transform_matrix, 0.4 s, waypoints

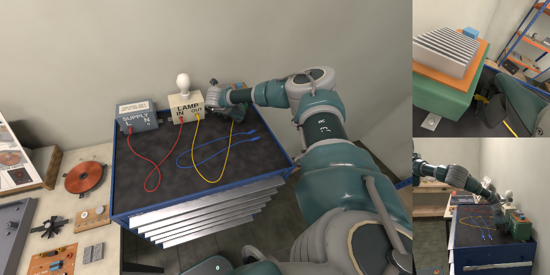R 611 -396 965, 25 -7 -97, -22 -98 1, 1, tips 17 34 106, 18 56 108, 6 44 67, -10 40 60, -21 39 54. Base. Head -25 52. Camera 124 -37 1567, 56 -26 -79, -42 -91 0
matrix: 0.944 -0.219 0.247 0.611 -0.209 -0.976 -0.066 -0.396 0.255 0.011 -0.967 0.965; gripper: 0.001; thumb: 0.017 0.034 0.106; index: 0.018 0.056 0.108; middle: 0.006 0.044 0.067; ring: -0.010 0.040 0.060; little: -0.021 0.039 0.054
base: 0.000 0.000 0.000
head: -0.429 0.901

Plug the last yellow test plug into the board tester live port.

matrix: 0.942 -0.225 0.249 0.611 -0.217 -0.974 -0.062 -0.396 0.256 0.004 -0.967 0.975; gripper: 0.000; thumb: 0.018 0.037 0.104; index: 0.019 0.053 0.106; middle: 0.006 0.045 0.065; ring: -0.010 0.041 0.058; little: -0.021 0.041 0.053
base: 0.000 0.000 0.001
